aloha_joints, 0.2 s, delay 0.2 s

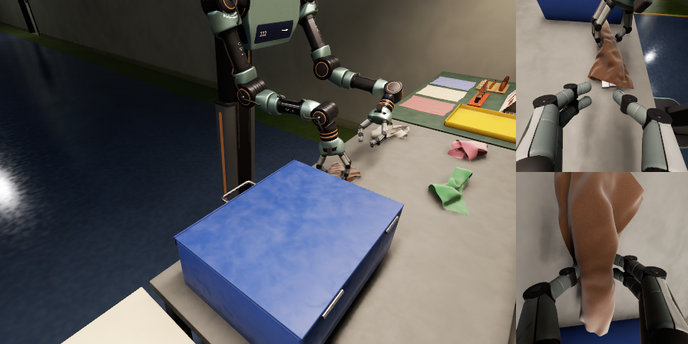R joints 12 -9 82 -3 -77 -20, 554 -149 864, 29 11 -95, 89 34 30, 38, tips 0 -35 145, 12 20 147, -12 20 147. L joints 27 0 60 50 -88 -2, 560 63 926, 1 -77 -64, -100 -1 0, 30, tips 0 24 145, 12 -23 146, -12 -23 146. Torso joints 849. Base. Camera 947 -1028 1458, -56 63 -54, 75 66 0
[0.468, 0.008, 1.052, 0.880, -1.532, -0.039, 0.24, 0.000, 0.024, 0.145, 0.012, -0.023, 0.146, -0.012, -0.023, 0.146, 0.215, -0.160, 1.428, -0.055, -1.349, -0.353, 0.30, 0.000, -0.035, 0.145, 0.012, 0.020, 0.147, -0.012, 0.020, 0.147, 0.849, 0.000, 0.000, 0.000]

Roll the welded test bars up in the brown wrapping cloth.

[0.467, 0.008, 1.053, 0.881, -1.532, -0.040, 0.24, 0.000, 0.024, 0.145, 0.012, -0.023, 0.146, -0.012, -0.023, 0.146, 0.239, -0.161, 1.408, -0.065, -1.385, -0.319, 0.18, 0.000, -0.002, 0.133, 0.012, -0.007, 0.135, -0.012, -0.007, 0.135, 0.849, 0.000, 0.000, 0.000]
